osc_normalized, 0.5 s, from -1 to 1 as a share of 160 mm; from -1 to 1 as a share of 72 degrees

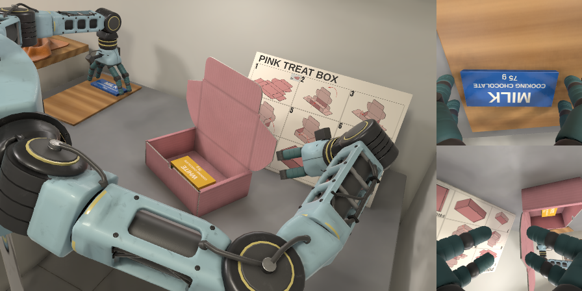R 572 -217 170, 19 71 -68, -96 27 0, 37, tips 19 -26 111, 19 26 111, -19 27 111, -19 -26 110. L 490 579 25, 0 0 -100, -37 93 0, 112, tips 19 75 125, 19 -76 126, -19 -75 126, -19 75 126. Base. Camera -2 -638 633, 54 65 -54, 81 -58 11

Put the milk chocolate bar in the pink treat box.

[0.000, 0.000, 0.000, 0.000, 0.000, 0.000, 0.35, 0.000, 0.000, 0.000, 0.000, 0.000, 0.000, 0.000, 0.000, 0.000, 0.000, 0.000, 0.000, 0.001, -0.009, -0.002, 0.000, 0.000, 0.000, -1.00, 0.000, 0.000, 0.000, 0.000, 0.000, 0.000, 0.000, 0.000, 0.000, 0.000, 0.000, 0.000, 0.000, 0.000, 0.000]
